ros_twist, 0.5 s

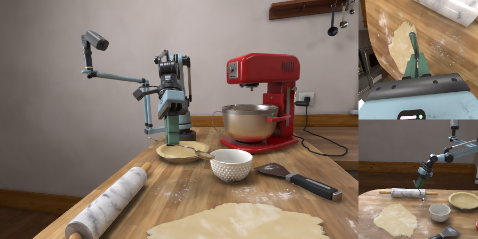R 487 -326 163, 42 -23 -88, -88 12 -45, 9. Camera 921 -559 299, -85 50 -16, 52 85 -5

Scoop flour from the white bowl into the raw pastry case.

twist: {linear: {x: -0.024, y: 0.121, z: 0.043}, angular: {x: -0.62, y: -0.22, z: 0.25}}
gripper: {position: 0.000}
